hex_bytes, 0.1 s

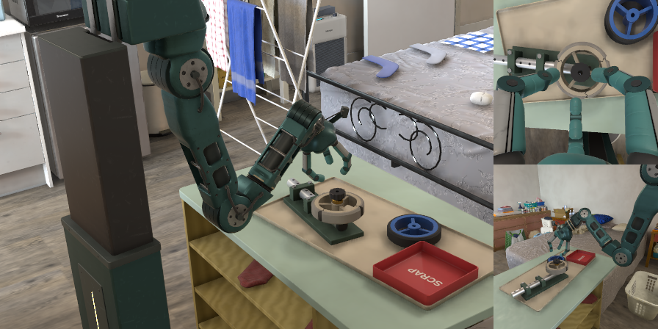R 152 805 1749, 30 91 28, 3 29 -96, 49, tips 0 -33 153, 28 16 153, -28 16 153. Base. Camera 998, -3 41 91, 100 7 0

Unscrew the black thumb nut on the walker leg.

80E8008257A37AB8B7AA6800800800800800800800800800800800800
